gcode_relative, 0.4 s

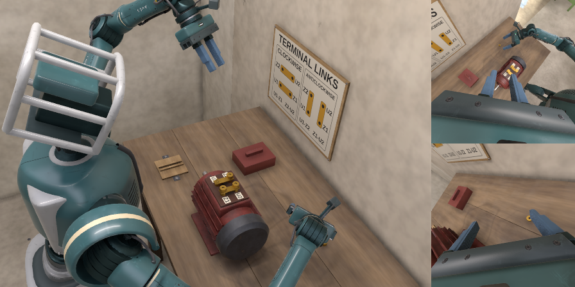R 603 -157 133, 50 59 -63, 60 -76 -24, 110. L 434 145 514, 31 -54 -78, -86 -51 1, 29. Base. Camera 37 -758 1074, 31 70 -65, 92 -40 0

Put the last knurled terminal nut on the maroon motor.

T1 G91 G1 X26.5 Y-12.8 Z-14.0 A-9.0 B-1.4 C-2.3 S110.0
